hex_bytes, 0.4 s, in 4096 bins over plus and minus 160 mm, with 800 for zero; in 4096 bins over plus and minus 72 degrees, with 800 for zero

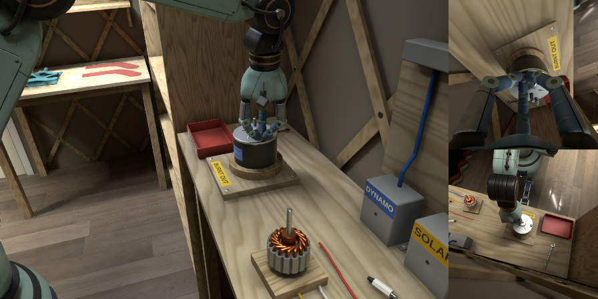R 61 316 642, -3 99 11, -79 -9 60, 5, tips 0 -10 146, 9 6 146, -9 5 146. Base. Camera 442, -3 48 88, 100 6 0

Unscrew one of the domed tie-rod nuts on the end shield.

8008027FC80380833AFFF8008008008027F47F880D8097F8800800800
